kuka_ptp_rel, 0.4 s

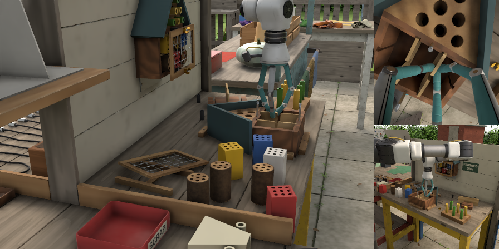R joints 103 74 -119 116 -94 73 -22, 384 -311 925, -1 2 -100, -44 -90 -1, 1, tips 0 -10 198, 4 3 199, -4 3 198. Torso joints 420. Base. Camera 738 821 1310, -9 -94 -34, -99 10 -2

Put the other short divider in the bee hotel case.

PTP_REL {A1 -1.23, A2 -0.44, A3 -0.29, A4 -0.65, A5 -0.70, A6 -1.28, A7 -0.01}
GRIP(19.7)
